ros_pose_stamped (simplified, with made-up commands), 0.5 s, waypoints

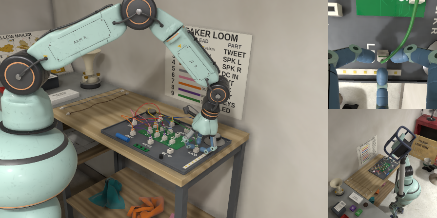R 419 -328 27, 1 27 -96, 88 -45 -12, 26, tips 0 -20 133, 19 11 132, -18 10 132. Base. Camera -412 -900 603, 69 61 -39, 67 -74 2
pose: {position: {x: 0.4185, y: -0.3284, z: 0.0272}, orientation: {x: -0.850, y: -0.510, z: -0.072, w: 0.114}}
gripper: {position: 0.0256}
thumb: {thumb_x: 0.0000, thumb_y: -0.0205, thumb_z: 0.1328}
index: {index_x: 0.0187, index_y: 0.0108, index_z: 0.1324}
middle: {middle_x: -0.0178, middle_y: 0.0100, middle_z: 0.1324}
base: {forward: 0.0000, left: 0.0000, turn_left: 0.000}

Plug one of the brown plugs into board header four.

pose: {position: {x: 0.4140, y: -0.3077, z: 0.0957}, orientation: {x: -0.870, y: -0.477, z: -0.069, w: 0.107}}
gripper: {position: 0.0255}
thumb: {thumb_x: 0.0000, thumb_y: -0.0204, thumb_z: 0.1328}
index: {index_x: 0.0184, index_y: 0.0107, index_z: 0.1323}
middle: {middle_x: -0.0181, middle_y: 0.0100, middle_z: 0.1325}
base: {forward: 0.0000, left: 0.0001, turn_left: 0.000}
